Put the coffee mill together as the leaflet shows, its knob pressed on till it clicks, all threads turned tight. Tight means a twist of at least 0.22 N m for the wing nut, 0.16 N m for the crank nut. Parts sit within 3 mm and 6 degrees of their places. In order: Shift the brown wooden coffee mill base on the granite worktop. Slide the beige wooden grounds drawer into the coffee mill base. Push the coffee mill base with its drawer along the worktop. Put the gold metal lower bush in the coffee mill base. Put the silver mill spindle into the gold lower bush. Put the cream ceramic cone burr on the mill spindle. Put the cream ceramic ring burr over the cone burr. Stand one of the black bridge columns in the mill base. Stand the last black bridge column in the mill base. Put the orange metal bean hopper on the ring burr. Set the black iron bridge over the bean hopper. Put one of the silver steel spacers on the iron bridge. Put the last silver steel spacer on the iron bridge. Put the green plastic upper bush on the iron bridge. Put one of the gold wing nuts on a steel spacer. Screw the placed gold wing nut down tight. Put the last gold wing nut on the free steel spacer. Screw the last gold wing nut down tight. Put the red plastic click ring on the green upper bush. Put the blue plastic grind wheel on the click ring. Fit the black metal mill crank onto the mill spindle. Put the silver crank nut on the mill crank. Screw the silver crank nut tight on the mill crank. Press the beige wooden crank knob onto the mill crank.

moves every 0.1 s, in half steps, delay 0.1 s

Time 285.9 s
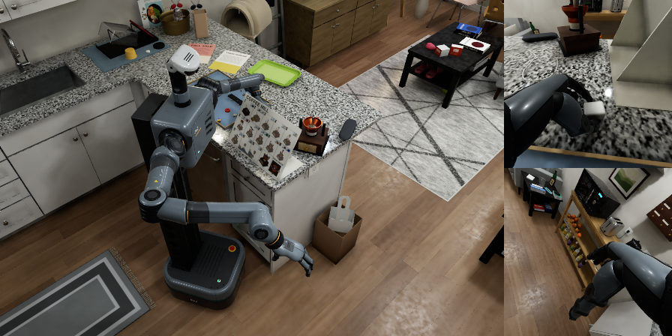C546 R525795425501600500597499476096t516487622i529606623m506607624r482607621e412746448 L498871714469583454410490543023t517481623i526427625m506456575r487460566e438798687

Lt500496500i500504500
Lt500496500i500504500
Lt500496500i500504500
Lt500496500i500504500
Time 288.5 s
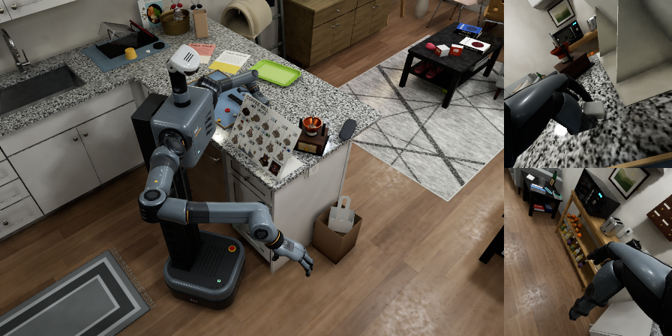C546 R525795425501600500597499476096t516487622i529606623m506607624r482607621e412746448 L503863713504597475426519565013t516474623i525434624m506455563r487458557e425801683

L514496496511516470500
L514496496511516470500
L514496496513514472500
L515496494513514472500
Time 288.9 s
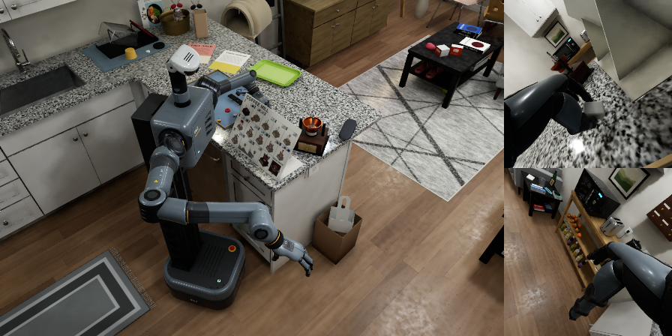C546 R525795425501600500597499476096t516487622i529606623m506607624r482607621e412746448 L507862712524596482441529575013t516474623i525434624m506455563r487458557e423804680

L515498494511516470500
L514498496511516470500
L513500497511516470500
L513502497511516470500
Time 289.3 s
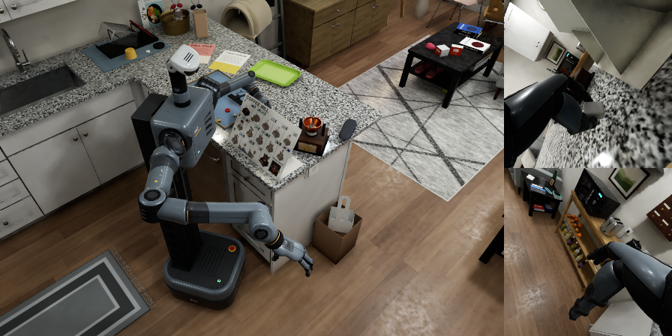C546 R525795425501600500597499476096t516487622i529606623m506607624r482607621e412746448 L511861711543589487457533584013t516474623i525434624m506455563r487458557e424807678

L513502497511514470500
L511504496513514472500
L511508496513516472500
L511510499513516472500
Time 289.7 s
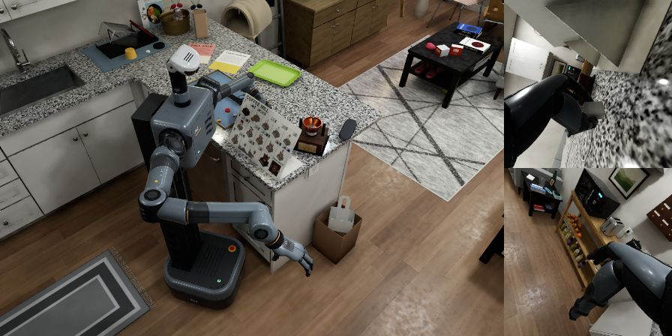C546 R525795425501600500597499476096t516487622i529606623m506607624r482607621e412746448 L514861710561579489475532591013t516474623i525434624m506455563r487458557e426809676

L511510499510514472500
L510510498509512476500
L510512498509510479500
L510512498506508487500
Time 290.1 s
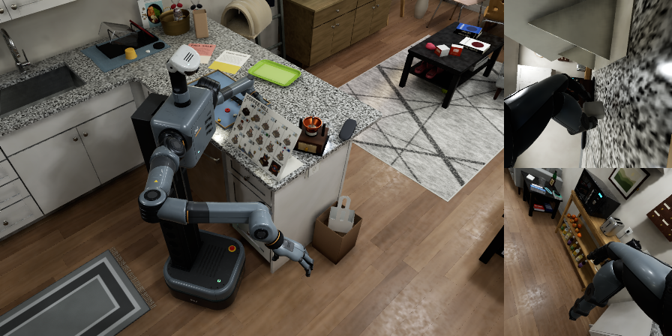C546 R525795425501600500597499476096t516487622i529606623m506607624r482607621e412746448 L517863710575565487491528596013t516474623i525434624m506455563r487458557e430811675

L511510499503504493500
hold
hold
hold
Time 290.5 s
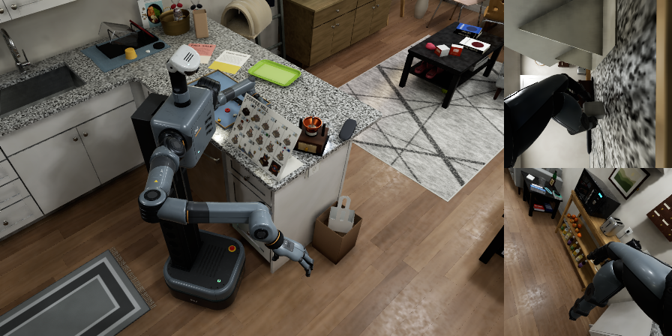C546 R525795425501600500597499476096t516487622i529606623m506607624r482607621e412746448 L519865709579560486497525597013t516474623i525434624m506455563r487458557e433812675

L498504499t505480494i499518494r500499500
L500506500500498500500t506470489i498528488m500500501
L500506500500496500500t506465486i497532485
L500506500500494500500t506465486i497533484
